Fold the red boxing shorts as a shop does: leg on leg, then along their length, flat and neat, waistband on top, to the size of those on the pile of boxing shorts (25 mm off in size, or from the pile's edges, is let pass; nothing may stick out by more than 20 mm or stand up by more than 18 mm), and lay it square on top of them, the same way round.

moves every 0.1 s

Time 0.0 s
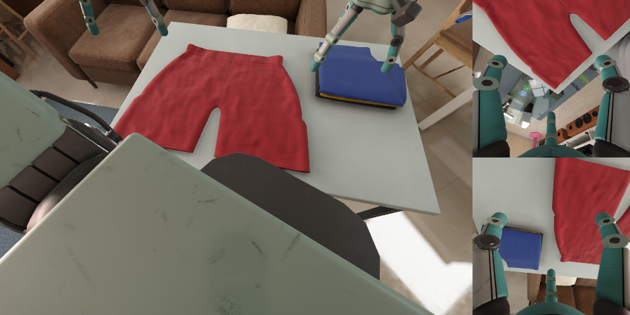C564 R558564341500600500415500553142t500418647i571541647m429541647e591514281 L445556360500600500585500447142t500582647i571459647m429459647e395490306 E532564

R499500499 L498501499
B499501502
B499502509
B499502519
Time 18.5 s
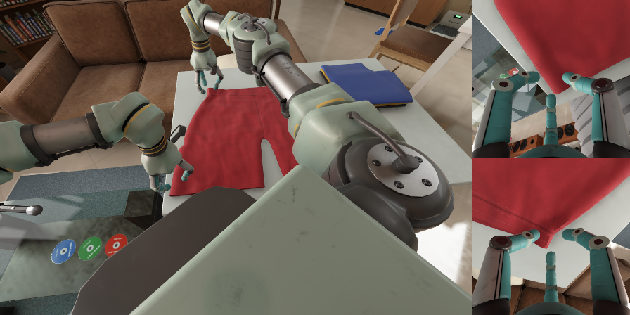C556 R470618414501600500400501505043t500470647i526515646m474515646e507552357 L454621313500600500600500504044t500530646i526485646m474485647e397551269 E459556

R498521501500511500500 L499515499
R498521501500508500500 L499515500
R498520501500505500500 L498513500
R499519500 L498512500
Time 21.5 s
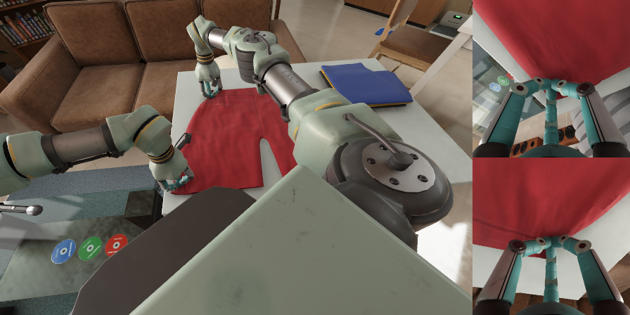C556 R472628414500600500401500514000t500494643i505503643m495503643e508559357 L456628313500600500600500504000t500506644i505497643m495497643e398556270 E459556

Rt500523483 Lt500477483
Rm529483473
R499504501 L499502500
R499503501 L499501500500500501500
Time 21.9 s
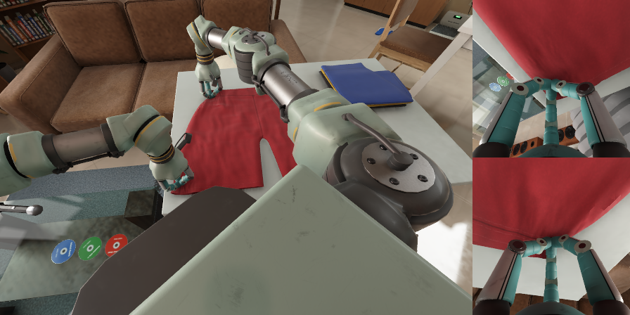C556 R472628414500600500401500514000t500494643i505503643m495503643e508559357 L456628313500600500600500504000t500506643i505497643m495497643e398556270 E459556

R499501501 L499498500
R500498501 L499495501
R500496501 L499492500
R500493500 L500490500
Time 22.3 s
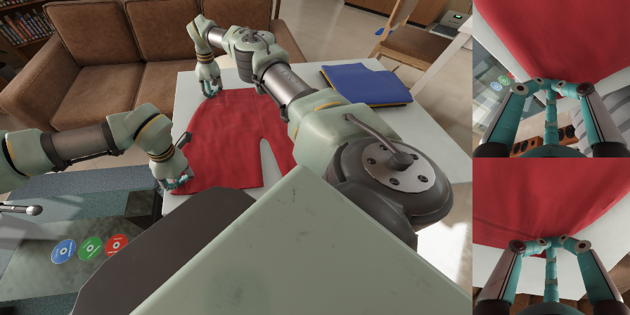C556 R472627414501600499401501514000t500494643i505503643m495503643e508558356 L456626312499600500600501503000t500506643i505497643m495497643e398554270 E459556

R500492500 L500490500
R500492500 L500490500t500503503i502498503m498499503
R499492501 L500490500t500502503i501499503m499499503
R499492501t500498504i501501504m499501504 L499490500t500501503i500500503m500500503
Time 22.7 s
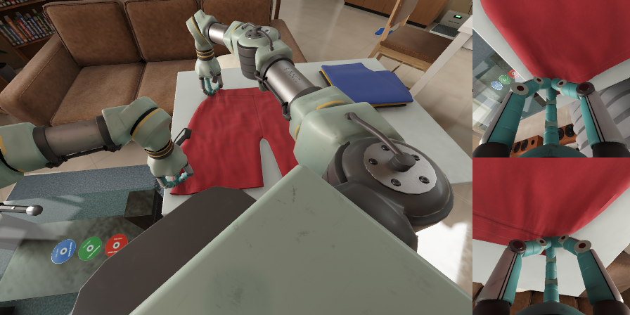C556 R473624414501600499401501514000t500494643i505503643m495503643e510556357 L456623312499600500600501504000t500509646i507496646m493496646e398552270 E459556

R499493501 L499491500t500497501i497501501m503502501
R499495500t500500503m500500503 L499494500t500495500i496502500
Rt500505500i496498500m503498500 L499497500t500491496i489506494m511506494
Rt500513493i483491489m517490489 Lt500494497i493504496m507504496
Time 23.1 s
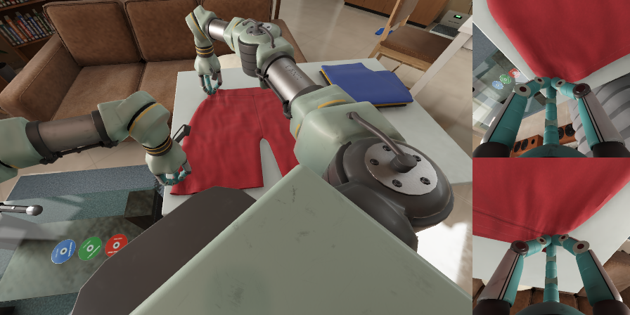C556 R473622414501600499401501514000t500492648i507504648m493504648e510555357 L456620312499600500600501504000t500507648i507496648m494496648e398550270 E459556

Rt500516491i480488486m520488486 Lm507504496
Rt500510494i487492492m513492492
Rt500505497i492495495m508495495 Lt500499499i497502498m503502498
R498501500t500488500i508505499m492505499 Lt500513500i510494500m490494500
Rt500473500i523514500m477514500 L498502500t500526500i522487500m477487500
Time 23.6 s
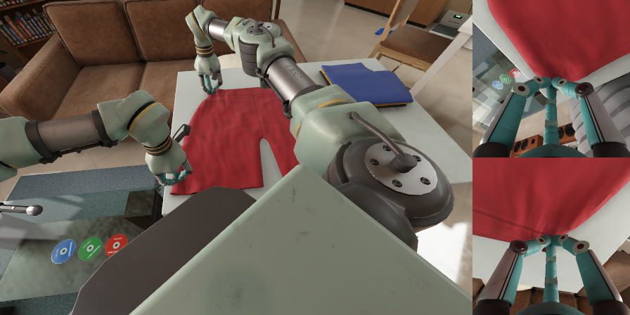C556 R473622414501600499401501514004t500488647i508504646m492504646e510555357 L456620312499600500600501504008t500513647i510495647m491495647e398549270 E459556

R497501500500501500500t500476500i527516500m473516500 L497502500t500523499i525485499m474485499
R496501500t500478500 L496502500t500519499
R495501500500502500500t500490500i511506500m489506500 L496502501
R495501499t500495500 L495502501
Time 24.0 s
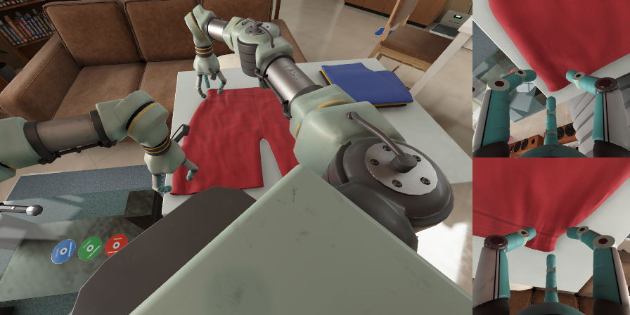C556 R472621414500600499401501515058t500463647i532519647m468519647e510555357 L456620313499600500600501504058t500537647i532482646m468482647e398550270 E459556

R495500499500502500500 L495502501t500502500i502499500
R495500499 L495502501
R494500500500502500500 L495502501
R494501499 L495502501
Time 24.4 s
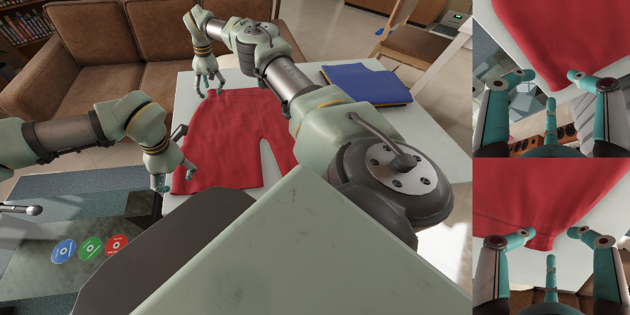C556 R471621413500600500401500517059t500462647i532519647m468519647e509555357 L455620313499600500600501503060t500538647i533481646m467481647e397550270 E459556

R494501499500502500500 L494502501
R494501499500502500500 L494502501
R494500500 L495502502
R495500500500502500500 L495502502
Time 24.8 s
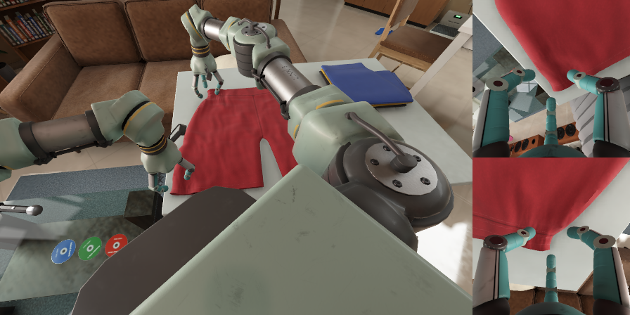C556 R469621413500600500402500519059t500462647i532519647m468519647e507555357 L453620313499600500600501504060t500538647i533481646m467481647e397550269 E459556

R495500500500502500500 L495502501500500499500
R495501499 L495502501
R494501499500502500500 L495502501
R494501499 L495502501
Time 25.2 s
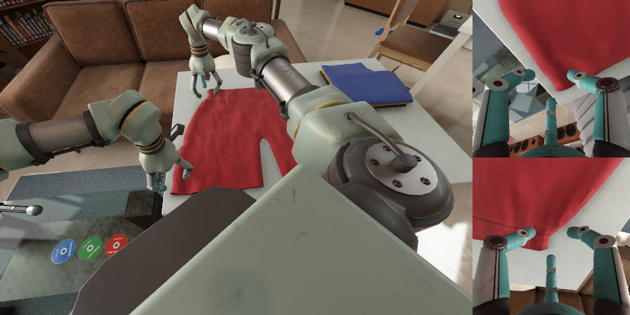C556 R468621413500600500402500521059t500462647i532519647m468519647e507554356 L452620314500600500600500504060t500538647i533481646m467481647e396550269 E459556

R495501500 L496502501
R496501500500501500500 L496502501
hold
hold
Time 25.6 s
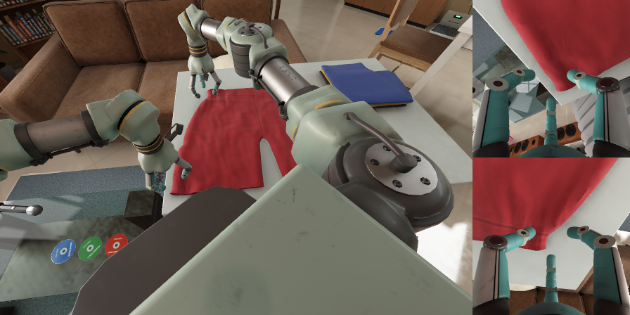C556 R467621412500600500402500522059t500462647i532519647m468519647e506554356 L451620314500600500600500504060t500538647i533481646m467481647e396550268 E459556

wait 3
R498502501
R497502501
hold
R498502501
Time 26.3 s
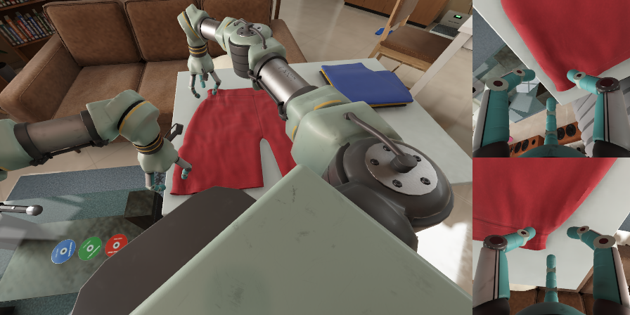C556 R467621412500600500402500522059t500462647i532519647m468519647e505555356 L451620314500600500600500504060t500538647i533481646m467481647e396550268 E459556

hold
hold
hold
R499505500 L499505500
R499509500 L499509500
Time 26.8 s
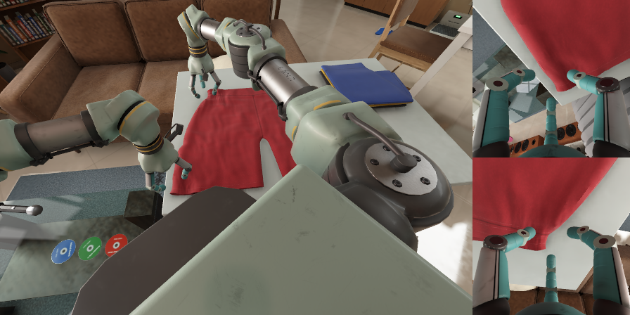C556 R467621412500600500402500522059t500462647i532519647m468519647e505555356 L451621314500600500600500504060t500538647i533481646m467481647e396550268 E459556

R500512500 L499512500
R500513501 L499513500
R499512501 L499512500
R499511501501501499500 L499511500
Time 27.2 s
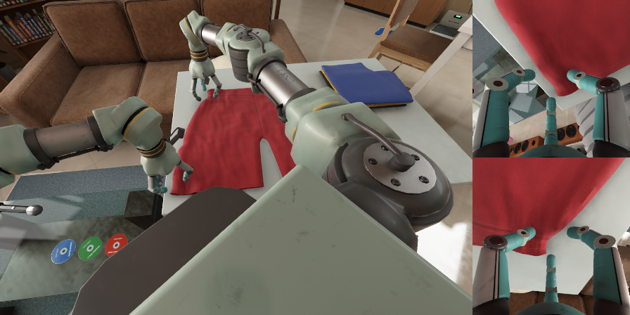C556 R467625412500600500402500522059t500462647i532519647m468519647e505557355 L451625314500600500600500504060t500538647i533481646m467481647e396552268 E459556

R499510500 L499510500
R500509500 L499509500
R500508501500500500500 L499509500
R500507501 L499508501
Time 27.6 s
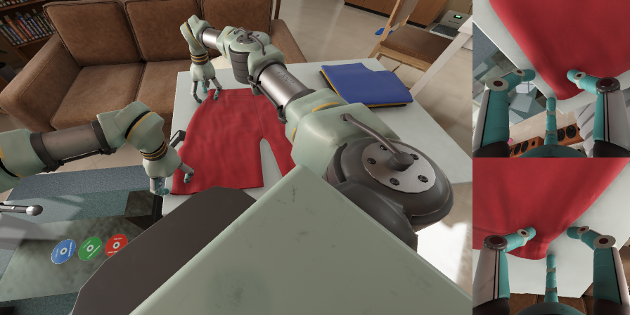C556 R467627412500600500403500523059t500463647i532519647m468519647e505558356 L452627314500600500600500504060t500538647i533481646m467481647e396554269 E459556

R499506500 L499506500
R499507500t500499500 L499506500
hold
Rt500498500
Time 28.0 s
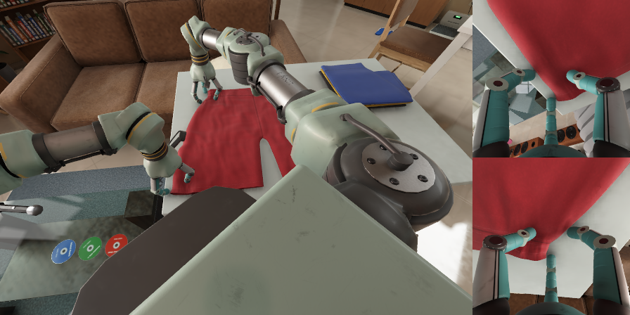C556 R468627413500600501403500523058t500463646i532519647m468519647e505559356 L452627314501600500600499503059t500537646i533481646m467481646e396555269 E459556

Lt500502501
hold
Rt500497501
Lt500503501
Ri501501500
Rt500497501
R499506501t500501500i497499499m503498499 Lt500500501i498501500m502501500
Rt500504500i494496499m507496499 L499505500t500496500i494503499m506503499
R500506501 L500505500
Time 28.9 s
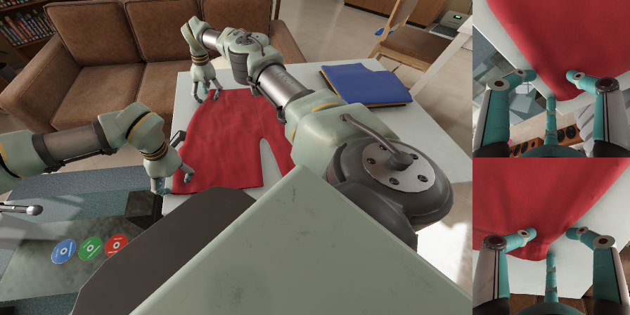C556 R468628413501600500403501523052t500465646i529517646m471516646e504559356 L452627314501600500600499503054t500535646i530483646m470482646e396555269 E459556

R500506501i495497499m505497499 L501505500t500496499i495503499m505503499
R500506501t500504500i496498499m504498499 L501505500t500496499i496502499m504502499
R500506501t500504500i496498499m503498499 Lt500496500m503502500
R501505501 L501504500i497502500
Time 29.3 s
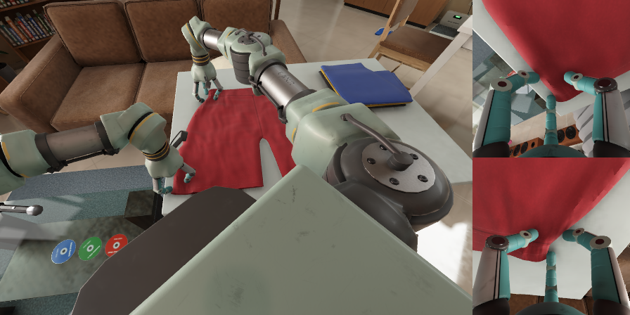C556 R469628413501600500403501523043t500468646i525514645m476514645e505559356 L453628315501600500600499503045t500532645i525485645m474485645e397555270 E459556

R501505501t500504500i497498500m502499500 Lt500497500m502501500
R501505501m502499500 L501504500t500497500i498502500m502502500
R501505501t500503500i498499500m503499500 L501504500t500497500i498502500m503502500
Rt500503500i498499500m503498500 Li498501499
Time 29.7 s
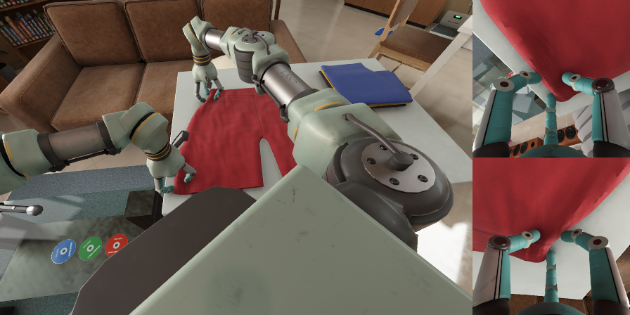C556 R470628412501600500403501523037t500471645i522513645m478513645e508558357 L454628314501600500600499504039t500528645i524487645m477486645e397555270 E459556

Lt500497500i497501499
R499505501t500503500i498498500 Lm502501499
Rm502498499 Lt500498500i498501500
Ri498498499 L498504500t500498500
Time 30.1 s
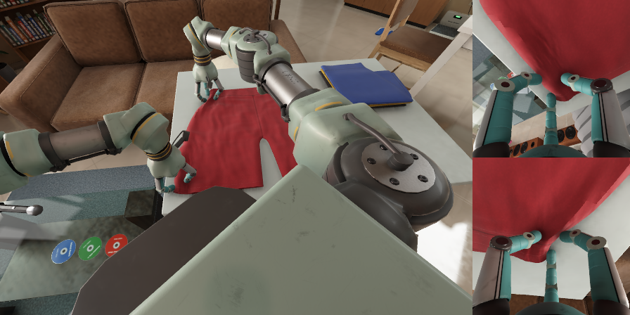C556 R470628412501600500403501523033t500473645i521512645m480512645e508558357 L454628314501600500600499504035t500527645i521487645m478487645e398555270 E459556

Rt500502500i498499499 Li498501500m501501500
Rt500502500m501499500 Lt500498500m501501500
Rm501499500
Lt500498500i499501500m501501500
R498505501t500502500i499499500m501499500 L499504500m501501500
R499505501 Lt500498500i499501500
R500505500 L500504500t500498500m501501500
R501505500 L501504500t500498500m501501500
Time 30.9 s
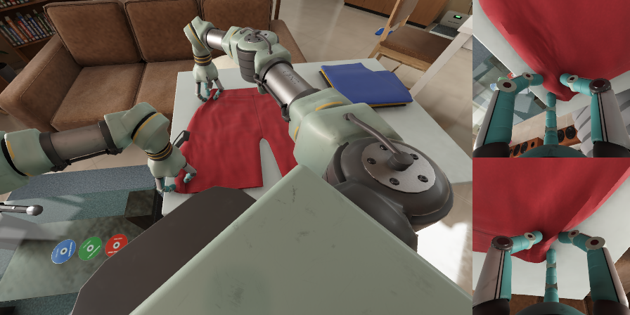C556 R470628412501600500403500523029t500475645i519511644m481511645e509558357 L454628315501600500600499504032t500525645i520488645m480488645e398555270 E459556

R501505500t500502500i499499500 L501504500i499501500
R501505500m501499500 L502504500t500498500i498502500m501501500
R501505500 Lm501501500
R501505500i499499500m502499500 L502504500m501501500
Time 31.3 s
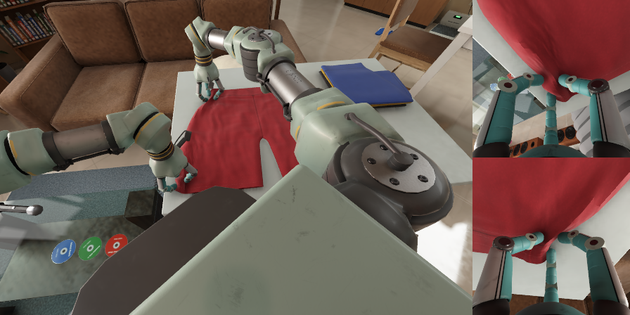C556 R471628412500600500403500523026t500478644i518510644m482511645e511558358 L455628315500600500600500504028t500522644i519489645m481489645e399555271 E459556

R502505500t500500501 Lt500499501i498502500m501501500
R502504500i499499500 L502504499m501501500
R502504500t500500501i498499500 L502504499m502501500
R502504500m502499499 L502504499t500500501i498502500
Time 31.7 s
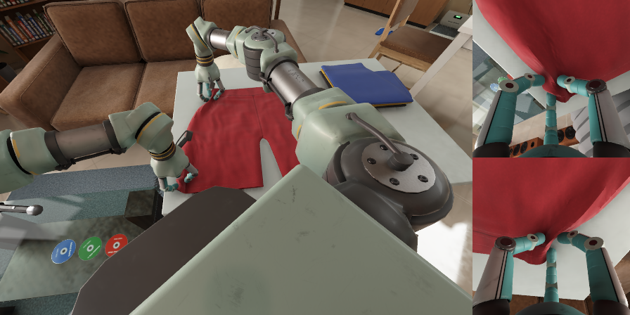C556 R472628412500600500403500523023t500480644i517510644m483510645e513558358 L456628315500600500600500504024t500519644i517489645m482489645e399555271 E459556

R502504500m502498499 L502504499t500500501m502501500
R503504500t500499501 L502504499m502501500
R503504500i499499500 L503504500t500500501i498502500m502501500
R503504500 L503504500m502502500
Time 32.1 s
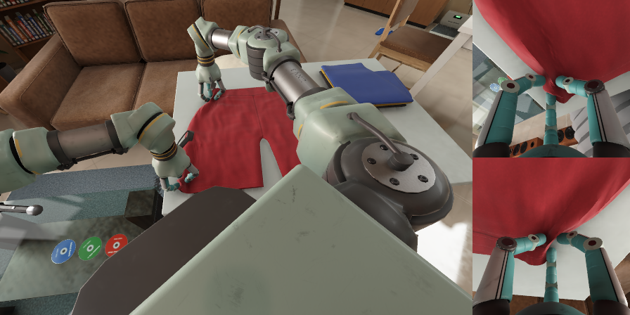C556 R473628411500600500403500523020t500482643i516510644m484509644e515558359 L457628315500600501600500504020t500517644i516490645m484490645e400555272 E459556

Ri499499500m501499500 Lt500500501i497502500
Ri499499500 L501504499i498502499m502501499
Lt500500501i498502499m502501499
Rt500498502i499499500m501499500 Li498502499
hold
